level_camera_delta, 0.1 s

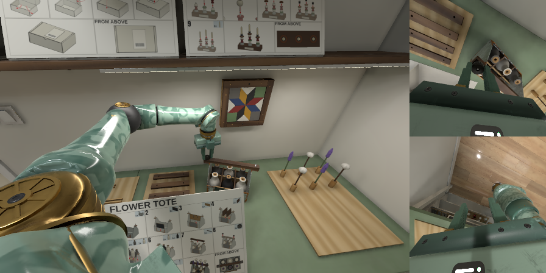R 517 424 -193, 2 100 -1, -73 1 -69, 48. L 12 460 515, -1 100 0, 95 1 32, 26. Base. Head 42 34. Camera 1465, 0 56 83, 100 0 0

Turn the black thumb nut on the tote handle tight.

R500500500500500500501 L501500500500520500474 B500500500
